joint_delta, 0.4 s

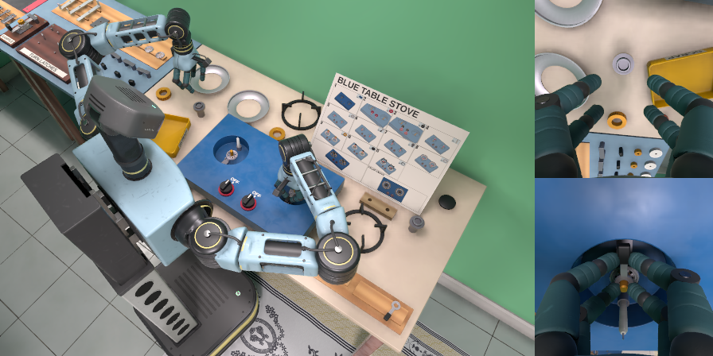R joints 96 59 -94 126 93 -88 -35, 381 -177 63, 0 0 -100, -20 98 0, 7, tips 19 -11 131, 19 12 131, -19 11 131, -19 -11 131. L joints 123 71 -104 116 -74 101 -118, 402 308 166, 0 0 -100, -95 -31 0, 45, tips 19 31 131, 19 -30 131, -19 -30 131, -19 30 131. Torso joints 583. Base. Camera -67 -586 1120, 34 40 -85, 72 -69 -3

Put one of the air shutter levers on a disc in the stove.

R493500495498493505498493t500507497i500488495m500489495r500512495 L500499500499500500500501i500499500m500500500r500499500 B500500500
